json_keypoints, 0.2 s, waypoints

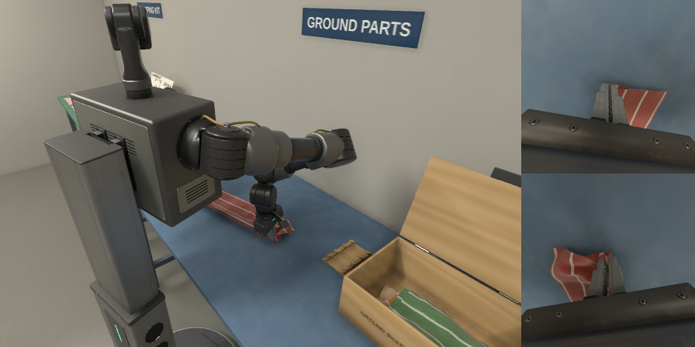R 352 -183 31, 23 0 -97, -97 0 -23, 4. L 352 212 32, 24 0 -97, 97 0 24, 2. Base. Camera -370 -711 803, 68 54 -49, 62 -79 -1
{"right": {"points": [324.0, -183.1, 147.9, 364.0, -182.7, 34.1, 340.3, -182.7, 28.4]}, "left": {"points": [323.7, 211.9, 148.5, 362.7, 211.7, 34.5, 341.2, 211.7, 29.3]}, "base": [0.0, 0.0, 0.000]}

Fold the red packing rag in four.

{"right": {"points": [301.2, -182.9, 135.6, 342.9, -182.7, 22.3, 317.2, -182.8, 16.0]}, "left": {"points": [300.6, 212.3, 135.6, 339.2, 212.3, 21.6, 319.8, 212.3, 16.7]}, "base": [-0.4, 0.0, 0.000]}
